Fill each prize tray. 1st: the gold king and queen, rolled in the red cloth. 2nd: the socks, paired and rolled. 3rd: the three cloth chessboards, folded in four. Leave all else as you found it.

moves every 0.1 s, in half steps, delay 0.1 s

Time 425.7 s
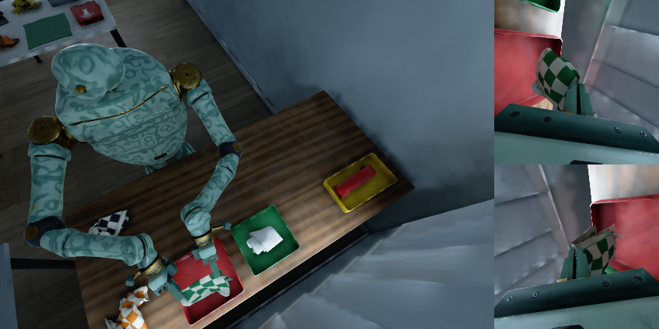C565 R448705228553558438471581551003e347672274 L474705244528558424529419449003e483690352

hold
hold
hold
hold
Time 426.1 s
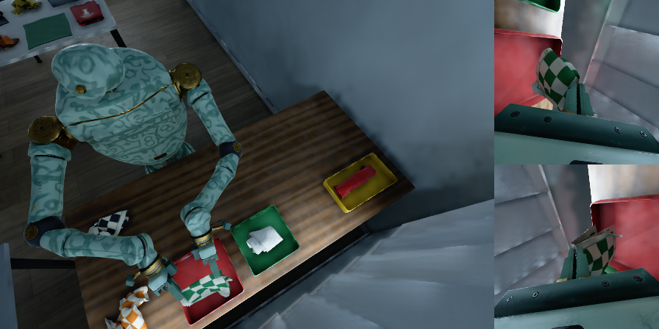C565 R448705228553558438471581551003e347672274 L474705244528558424529419449003e483690352

hold
hold
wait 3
R500500498 L502500498
R504502487496500499500 L506502487496500497500
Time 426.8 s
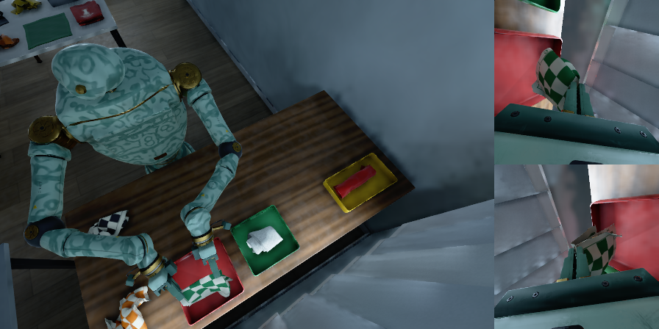C565 R448705228553558438470581551003e347672275 L474706244528558424529419449003e483690352

R508506475494500497500e512498500 L512504476494498497500
R511508469493500495500e514494500 L513506470492498497500
R511508469492500497500e516498501 L513508470493500495500
R508514477e516504503 L512516480
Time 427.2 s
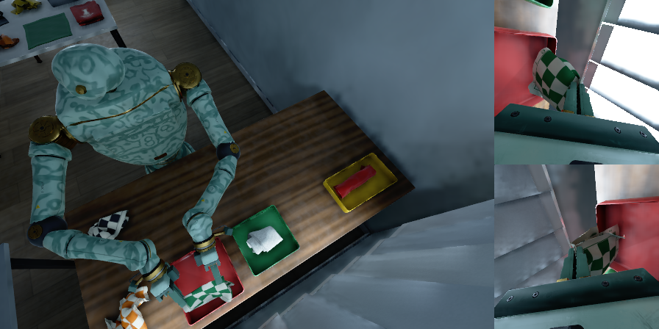C565 R451707222554554435472584547003e350672275 L477707238530554421527416453003e480688350

R504524487e512508504 L506524489
R501528496502500500500e508510503 L503530496500500500500
R495532503504500501500e504512503 L499532504504500503500
R492530511508502503500 L494530511507500505500
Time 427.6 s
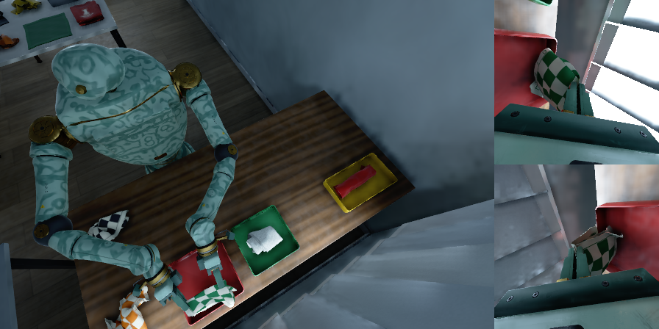C565 R451712221554555436472583548003e352673275 L478713236529554421527416453003e479689349

R489528514509502506500 L491528515511500506500
R489526516511500508500 L491528519511500506500
R489526516511500506500 L491526519511500506500
R489524518511500506500 L491526519511500506500
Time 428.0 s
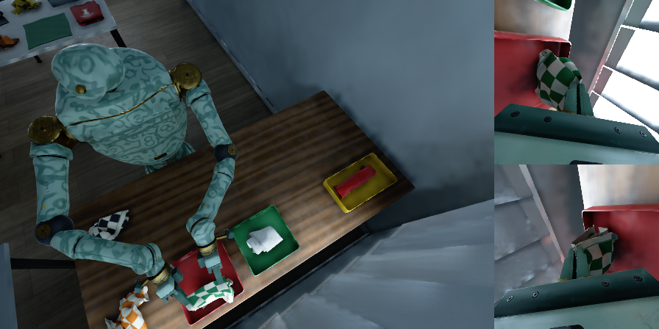C565 R449719224551562440469578554003e352675276 L476720240526562426532422446003e478691350

R489524518511500506500 L491524519511500506500
R489524518511500508500 L491524519511500506500
R488524520511500508500 L491524519513500506500
R488524520511500506500 L491524519513500506500
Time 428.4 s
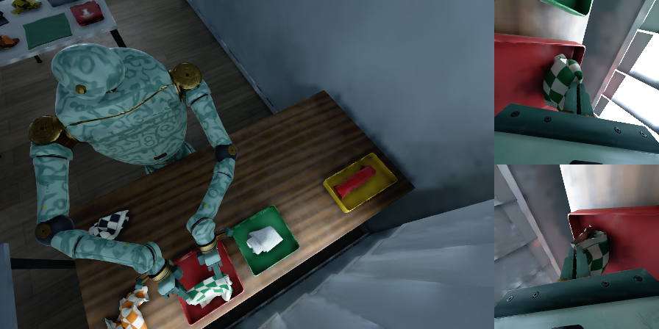C565 R447724228547569446465571560003e351675276 L474725243523569432535429439003e478693351

R489524518511500506500 L490524521511500506500
R489524518513500508500 L490524521511500506500
R489522518513500508500 L491524519513498506500
R489522518513500506500 L491524519513498506500
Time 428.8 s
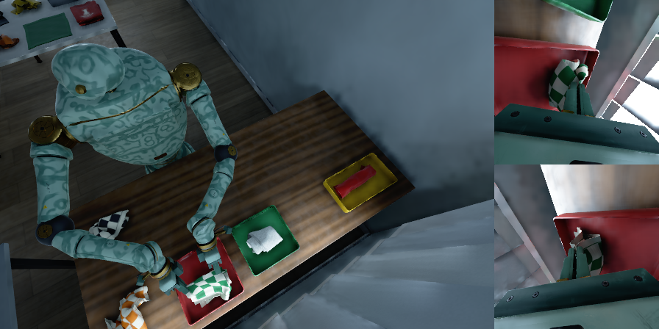C565 R445729231544575451461565566003e351676276 L472730247520575437538435434003e478694352

R489522518513500506500 L490524521513500508500
R488522520513500508500 L490522521513500508500
R490522521513500508500 L493522519513500506500
R489522518511500508500 L491522519513500506500
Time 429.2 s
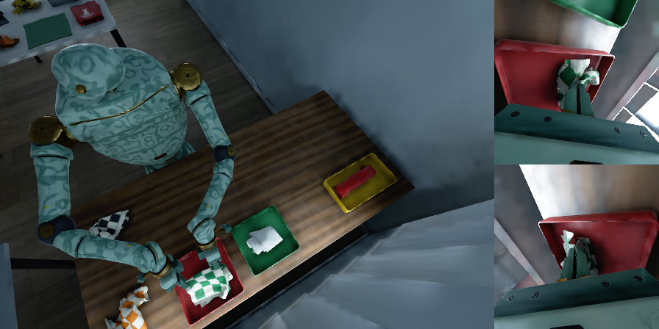C565 R443735236540583460458555572003e352677276 L470736251516582446542445428003e476695352

R489522518511500508500 L489522518513500508500
R489522518513500508500 L491524519513500508500
R489522516515502509500 L491522519513500508500
R489522516515500509500e508496499 L489522518515500507500
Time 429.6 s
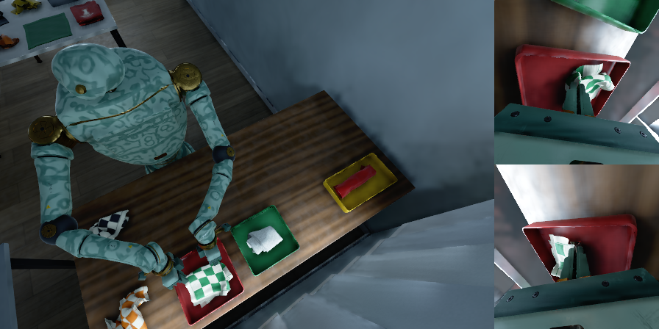C565 R441740239535588468455546577003e353678277 L467741255510588453545454423003e475696352

R489520516513500506500 L491520517513500506500
R494510511508500503500 L494510509507500505500
L499502504
hold
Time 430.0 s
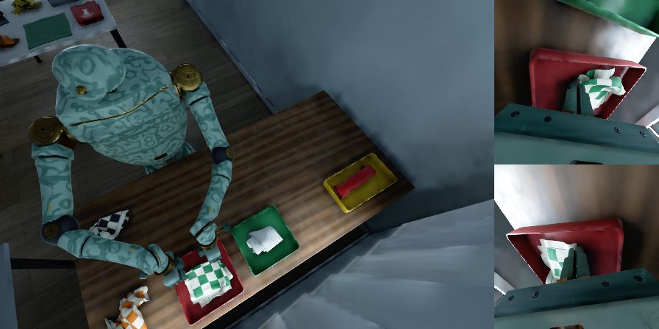C565 R440743242532591473454539579003e354678277 L466744257507591459546461421003e474697351

R498498500
L499498504502500500500
R495498507504500503500 L495498507506500501500
R490496512507500505500 L492498513508500503500
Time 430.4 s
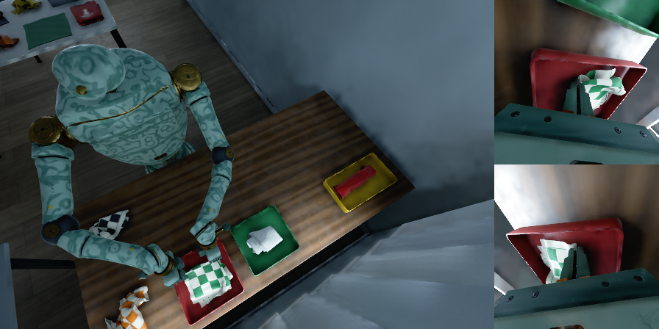C565 R439743242531591474453538580003e354677277 L466744258507592461546462420003e474696351

R487496514509500506500 L491498517509500506500
R487498516511500506500 L491498517509500506500
R487498516509500506500 L491496517510500504500
R487496516509500506500 L489496516510500504500
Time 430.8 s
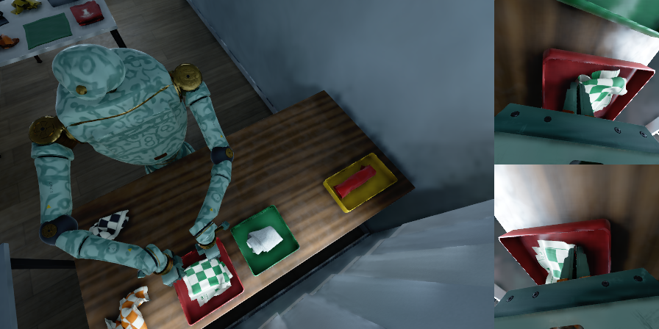C565 R437743245528594481452531582003e353676276 L464744261503594466548469418003e474696351

R487496516509500506500 L489496516509500506500
R487496516509500506500 L491496517509500506500
R487496516509502506500 L491496517509500506500
R489496514507500505500 L491498517510500504500
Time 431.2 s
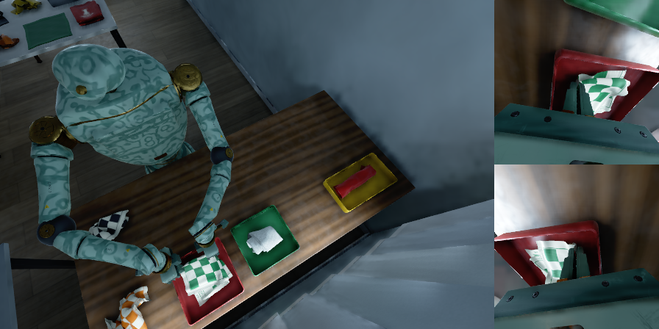C565 R435742249524596487451524584003e353675276 L461743264499596473549477416003e474696350

R492498509505500505500 L494498511
L499498506502500500500
hold
hold
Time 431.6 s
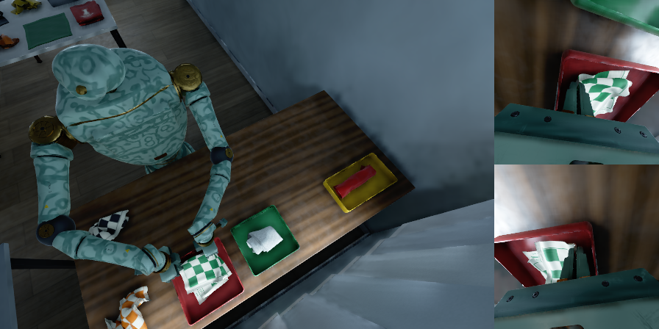C565 R434742250522597489451521585003e353675276 L461743266498597475549479415003e474696350

R503498492498494500500 L502500500500494500500
R506498487498490502500 L502500498500488502500
R509498483498488502500 L503502496500486502500
R509500483496488501500 L504502499498488502500
